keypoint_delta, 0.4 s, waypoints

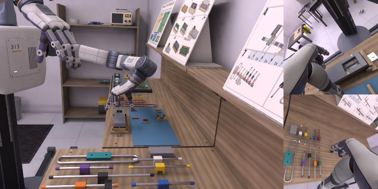R -211 95 589, 0 100 0, 93 0 -38, 96, tips 15 -12 123, 21 106 124, 4 106 125, -13 107 122, -28 104 102. L -82 355 962, -1 100 0, 99 1 10, 71, tips 15 12 123, 15 -105 124, 6 -43 75, -10 -40 66, -21 -39 59. Base. Camera 1210, 1 28 96, 100 -5 0

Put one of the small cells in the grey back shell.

L508493504468500504536502493t500478492i500525487m500500500r500500500l500499499 B500500500
